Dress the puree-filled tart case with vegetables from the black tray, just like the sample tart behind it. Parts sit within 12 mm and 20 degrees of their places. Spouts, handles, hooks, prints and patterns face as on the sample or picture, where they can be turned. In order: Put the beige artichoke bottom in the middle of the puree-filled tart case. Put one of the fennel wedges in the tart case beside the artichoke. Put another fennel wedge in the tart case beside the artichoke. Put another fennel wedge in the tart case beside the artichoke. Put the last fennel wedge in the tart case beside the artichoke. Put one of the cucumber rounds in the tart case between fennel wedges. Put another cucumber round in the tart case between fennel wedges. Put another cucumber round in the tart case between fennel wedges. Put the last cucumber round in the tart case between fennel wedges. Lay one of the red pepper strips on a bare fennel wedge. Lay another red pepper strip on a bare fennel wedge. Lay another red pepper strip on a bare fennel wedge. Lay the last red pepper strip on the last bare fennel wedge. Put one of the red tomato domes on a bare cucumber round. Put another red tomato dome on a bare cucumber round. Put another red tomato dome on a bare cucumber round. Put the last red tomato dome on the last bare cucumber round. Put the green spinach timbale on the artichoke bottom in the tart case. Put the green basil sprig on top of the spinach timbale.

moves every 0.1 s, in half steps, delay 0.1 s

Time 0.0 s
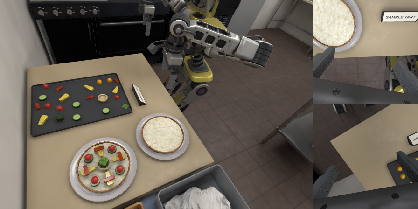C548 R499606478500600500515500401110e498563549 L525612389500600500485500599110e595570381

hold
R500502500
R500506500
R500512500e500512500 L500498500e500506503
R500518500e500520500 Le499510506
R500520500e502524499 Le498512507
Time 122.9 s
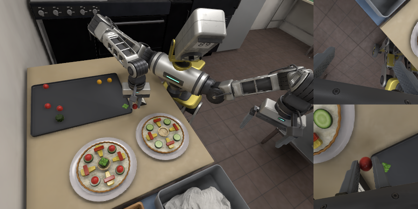C548 R496651377500600500401500485024e452590433 L600612326500600500416500555110e642587376

R563510432e560500435
R551514445
R533514462
R518512478
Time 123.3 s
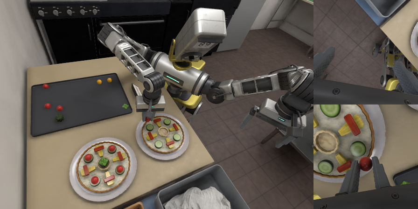C548 R510653362500600500401500485024e465591418 L601612326500600500416500555110e642587376

R508508491
hold
hold
hold
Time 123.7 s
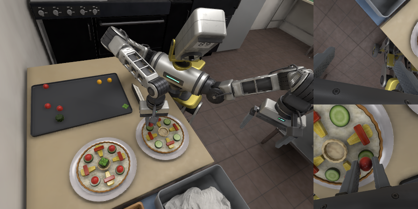C548 R513655359500600500401500485024e468592415 L601612326500600500416500555110e642587376

R498510501
R498522501
R497524500
R499520498
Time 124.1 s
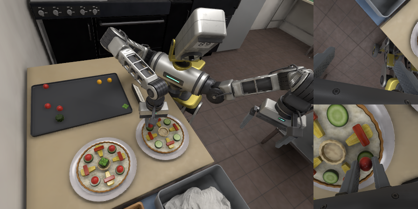C548 R513658359500600500401500485024e467593414 L600612326500600500416500555110e642587376

R500514500
R501506502500500500510
R500502500
hold
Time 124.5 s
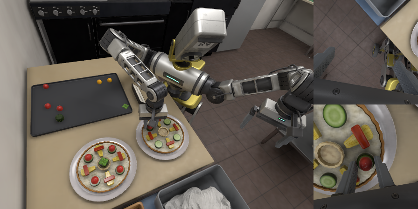C548 R513660359500600500401500485034e467594414 L600612326500600500416500555110e642587376

hold
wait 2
R500486500
R494470499
R481458502
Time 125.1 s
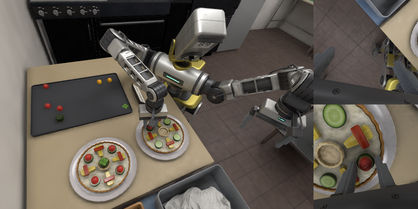C548 R513659359500600500401500485034e467594414 L600612325500600500416500555110e642587376

R462456508
R431466513
R406480518
R393492521
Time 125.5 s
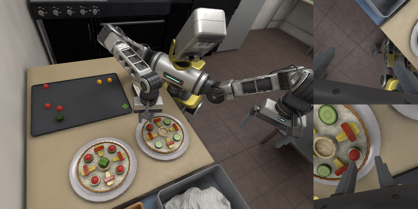C548 R504651361500600499401500485034e462592420 L601612326500600500416500555110e642587376

R393498521500500500500e447510555
R393500521
R394500520
R394502520
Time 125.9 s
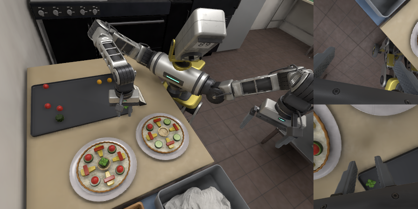C548 R481649365500600499401500485034e450594431 L601612326500600500416500555110e642587376

R393502521
R393504521
R393506521e475518536
R393506518
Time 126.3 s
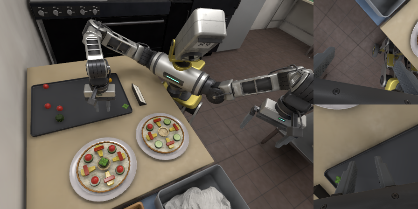C548 R457650370500600499401500485034e441600441 L600612326500600500416500555110e642587376

R394504520
R394508520
R394510520
R394512520
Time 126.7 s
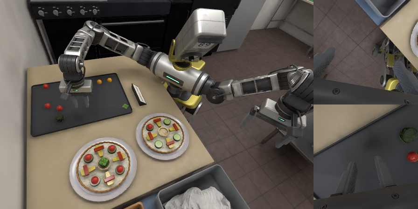C548 R434651374500600499401500485034e437604447 L600612326500600500416500555110e642587376

R394514520
R396516519e494516492
R400518517e497514487
R415520516
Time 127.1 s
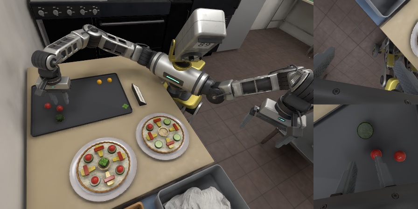C548 R411654379501600499401501485034e434609447 L600612326500600500416500555110e642587376

R431520513
R452516508
R471512503
R486506501
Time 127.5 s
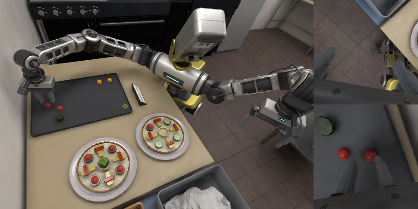C548 R396658382501600499401500485034e434613443 L600612326500600500416500555110e642587376

hold
hold
R502500499
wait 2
R500514497
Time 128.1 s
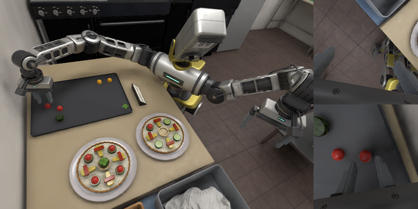C548 R394659382500600499401500485034e434614442 L600612326500600500416500555110e642587376

R502530496503500500500
R500532497
R502526499500500500497
R500516500498500501496
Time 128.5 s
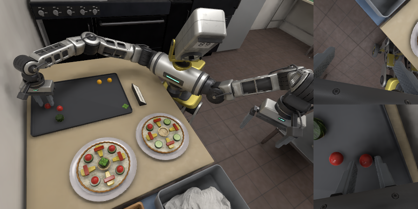C548 R394664382500600501401500485034e433615442 L600612325500600500416500555110e642587376

R498508501500500500500
R500502500500500500497
hold
R500500500500500500497
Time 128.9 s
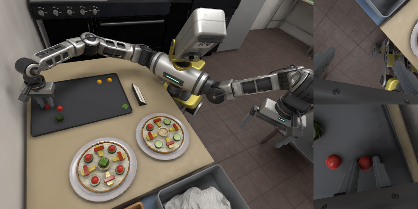C548 R394666382500600500401500485027e433616442 L600612325500600500416500555110e642587376

hold
hold
hold
R500486500
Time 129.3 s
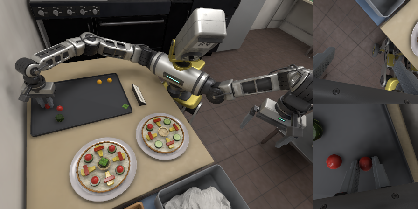C548 R394666382500600500401500485024e433616442 L600612326500600500416500555110e642587376

R504468499
R522454495
R546452490
R577462483
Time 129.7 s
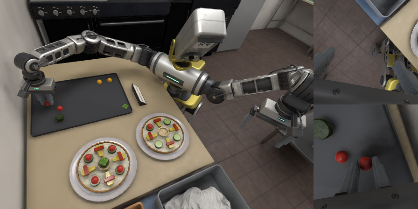C548 R397659381500600500401500485024e434614442 L600612326500600500416500555110e642587376

R599474478
R607484476e509472511
R610486476
R612488475
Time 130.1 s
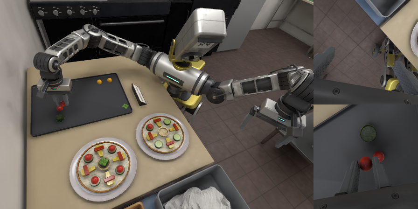C548 R418654376499600500401499485024e435608446 L600612326500600500416500555110e642587376

R610490476
R610492476
R609492475e524474472
R610492474
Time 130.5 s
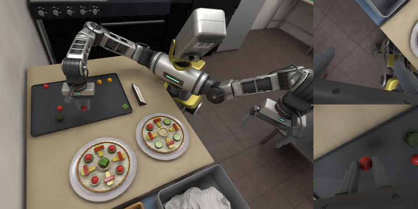C548 R443652371499600500401499485024e438604443 L600612326500600500416500555110e642587376

R612494475
R610494476
R610494476
R610496476
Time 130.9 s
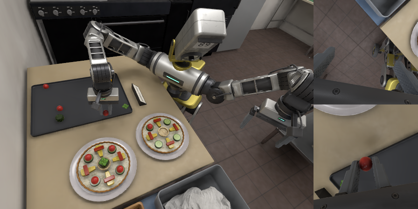C548 R467650365499600500401499485024e445598435 L600612326500600500416500555110e642587376

R612496475e550478451
R612498475e557478450
R609498475e560484450
R609500475e563490451
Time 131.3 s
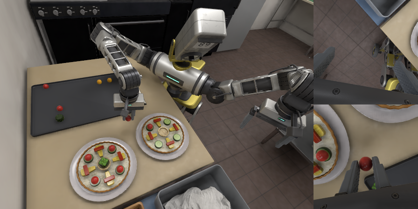C548 R491650360499600501401499485024e455594424 L601612326500600500416500555110e642587376

R610500476e567492450
R610502476e573496450
R609504475e578500453
R609508475
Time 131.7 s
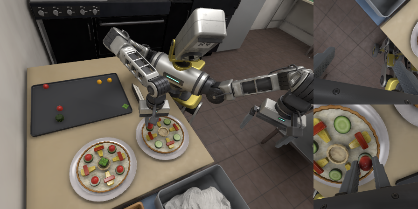C548 R515650354499600501401500485024e470592413 L600612326500600500416500555110e642587376

R606510477
R593512480
R576514482
R554514487
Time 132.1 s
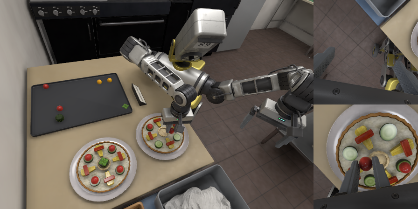C548 R537652350499600500401499485024e488594404 L601612326500600500416500555110e642587376

R533512493
R516506497
hold
hold
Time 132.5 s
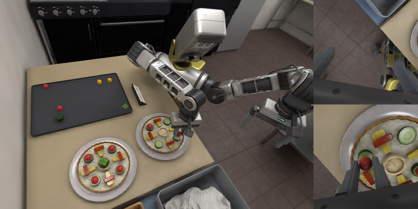C548 R543654348500600500401500485024e495597401 L600612326500600500416500555110e642587376

hold
R498512501
R498524504
R500526503
R498522501
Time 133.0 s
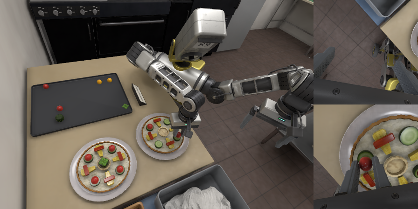C548 R543657349500600500401500485024e494597401 L600612326500600500416500555110e642587376

R500514500
R500506500500500500509
R500502500
R500502500
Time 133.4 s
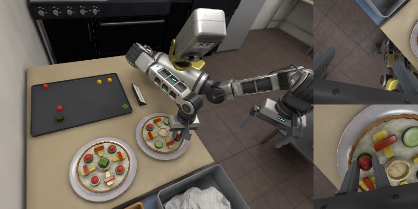C548 R543660349500600500401500485032e494598401 L600612326500600500416500555110e642587376

hold
hold
hold
R500484500
R496468501
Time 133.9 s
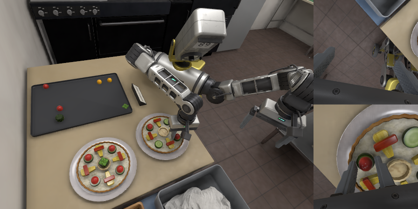C548 R543660349500600500401500485033e494598401 L600612326500600500416500555110e642587376

R478458508
R456454516500498500500
R426464527
R406480536500496500500
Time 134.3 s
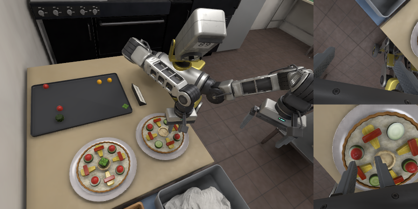C548 R536651351500600500401500484033e490595404 L601612326500600500416500555110e642587376

R397492541500496500500e410480551
R395494543500496500500e414486556
R397496541501494502500e417496556
R395498540501494502500e421504558
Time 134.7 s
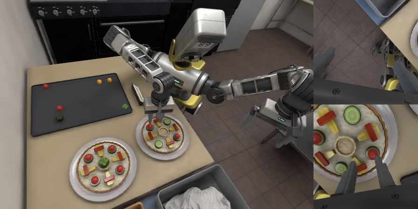C548 R514649360500600499402500481033e471590415 L601612326500600500416500555110e642587376

R395498540e426508561
R395498543502496499500e431512564
R394500541500494500500e435516566
R395500540501494502500e443520566
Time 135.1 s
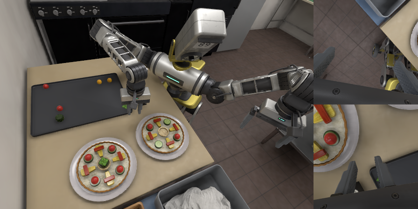C548 R491649369500600500403500477033e454592428 L601612326500600500416500555110e642587376

R397502541501496502500e450522565
R397502541501496502500e454524567
R395502540500496500500e458528566
R395504540500496500500e463530562
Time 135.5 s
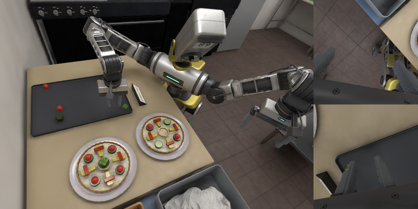C548 R468649378500600500403500474033e442597443 L600612326500600500416500555110e642587376

R397504541501496502500e469530560
R397504541501496502500e475530554
R395506540500496500500e480530551
R395506540500494500500e484528547
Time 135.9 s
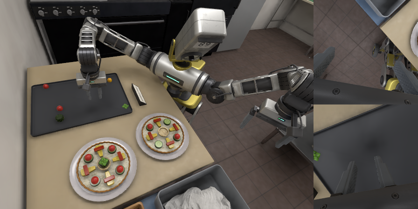C548 R446650387500600500404500471033e435604457 L601612326500600500416500555110e642587376

R397506541
R397508541501496502500
R395510540501496502500
R395510540501494502500
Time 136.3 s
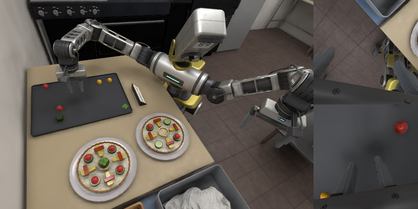C548 R423651396500600500405500468033e432610466 L600612326500600500416500555110e642587376

R397512541
R398512540498496501500e496510508
R398514540498494501500e497506500
R401516537
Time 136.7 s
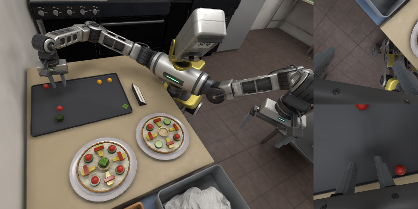C548 R400654406501600500407500464033e431614469 L600612326500600500416500555110e642587376

R413520533501496502500
R428518526501494502500
R449514516
R469512510
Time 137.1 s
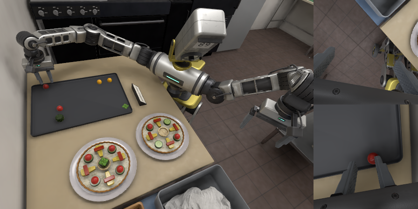C548 R383658413501600500408501461033e430616466 L600612326500600500416500555110e642587376

R485508504500498503500
hold
R499498498500500500500
hold
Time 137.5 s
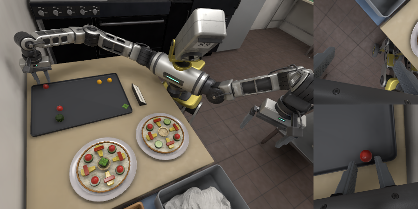C548 R380659414500600500408500460033e429617464 L600612326500600500416500555110e642587376

R502500499
hold
hold
R499516498
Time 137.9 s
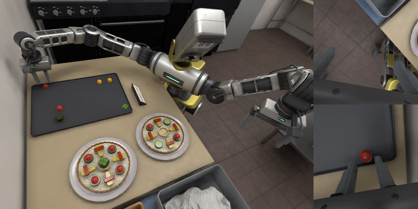C548 R380659414500600500408500460033e430617464 L600612326500600500416500555110e642587376

R499530498
R499532498
R500526500500500500497
R500516500500500500496
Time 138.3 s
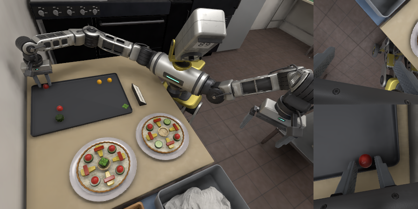C548 R379665413500600500408500460032e429619465 L600612326500600500416500555110e642587376

R500508500
R500502500498500501497
hold
R500500500500500500497
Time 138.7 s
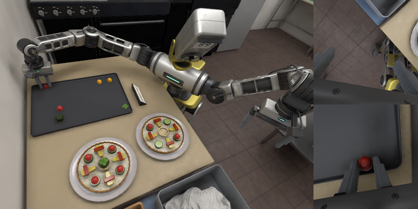C548 R379666413499600500408499460026e429620466 L600612325500600500416500555110e642587376

hold
R500498500
R498486501
R502470499
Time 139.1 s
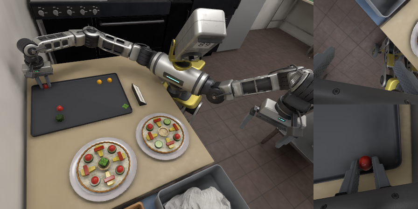C548 R379666413500600500408500460024e429620465 L600612326500600500416500555110e642587376

R518458490498498501500
R539452481498496501500
R567462468500492500500e506478511
R588476456502490499500
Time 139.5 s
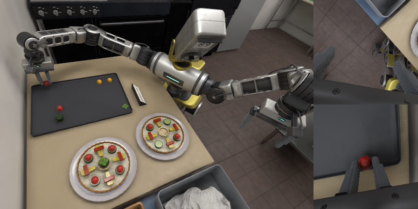C548 R385657410499600499409499458024e430617466 L600612326500600500416500555110e642587376

R597484451502490499500
R599486450500492500500
R599488450499492498500
R599490450499490498500e506480479
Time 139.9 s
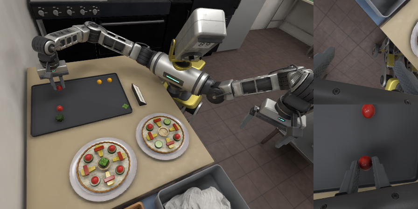C548 R406653400499600500412499452024e431614466 L600612326500600500416500555110e642587376

R599492447500490500500e510476471
R600492448500490500500e510478465
R599492450500490497500e511478460
R597494451500490497500e513478453
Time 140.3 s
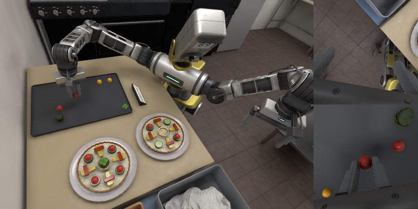C548 R428651388499600500416499445024e432609461 L601612325500600500416500555110e642587376

R597494448499490498500e518478449
R599494450500490500500e521478447
R599494450500490500500e526476440
R599496450499490498500e529478437
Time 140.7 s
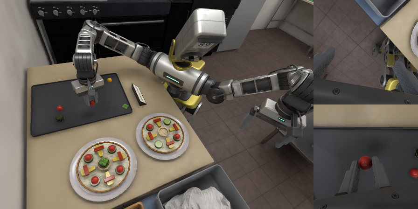C548 R449650377499600500421499439024e436604449 L600612326500600500416500555110e642587376

R599498450499490498500e535480435
R599498450500490500500e540482433
R597498448500490500500e546486431
R597498448499490498500e550488432
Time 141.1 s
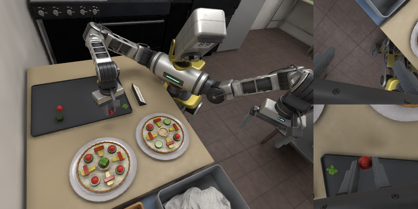C548 R471650366499600500425499433024e444600435 L600612326500600500416500555110e642587376

R599500450499490498500
R599502450499490498500
R599504450500490500500
R599504450500490500500
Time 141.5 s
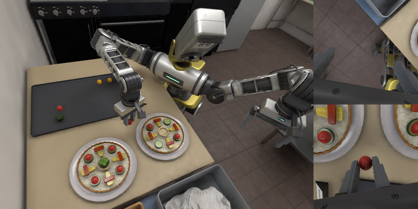C548 R492650355500600500431500428024e456598420 L600612326500600500416500555110e642587376

R596508449500490500500
R593510452499490498500
R582512458499490498500
R567514465500490500500e566510466
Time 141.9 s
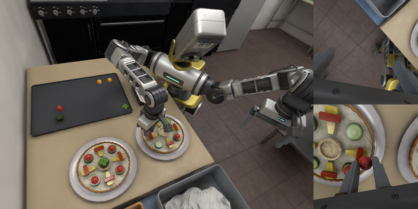C548 R513652344500600500436500423024e472600406 L600612325500600500416500555110e642587376

R546514475500492500500e549508478
R528510484499494498500e528508487
R512506493e511506494
Re502502499
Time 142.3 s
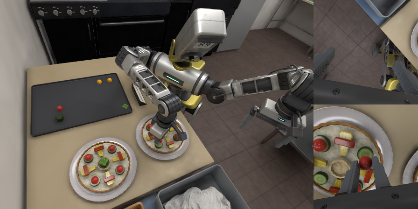C548 R522654339500600500441500419024e483602400 L601612325500600500416500555110e642587376

hold
R500500500498500501500
hold
R500502500
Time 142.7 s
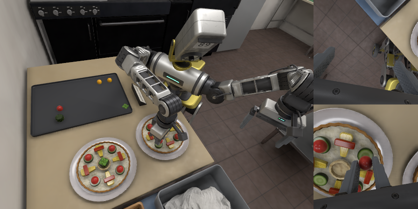C548 R522654339500600500441500419024e484603400 L600612326500600500416500555110e642587376

R500512500
R500524500
R500526500
R500520500
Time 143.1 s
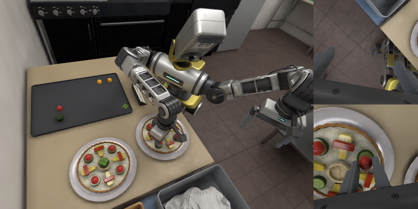C548 R522658339500600500441500419024e483604400 L600612326500600500416500555110e642587376

R500512500
R500506500500500500509
R500504500
hold
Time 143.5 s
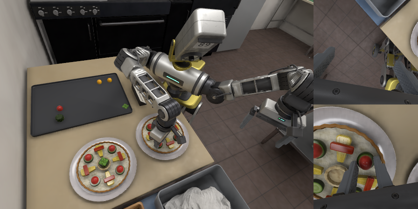C548 R523660339500600500441499419033e483605399 L600612326500600500416500555110e642587376

hold
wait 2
R500486500
R497470503
R482458507
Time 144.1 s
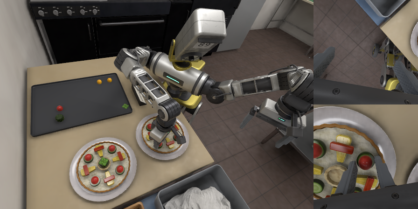C548 R522659339500600500441500419033e483604399 L600612325500600500416500555110e642587376

R463454512
R434464524
R409482531
R397492536
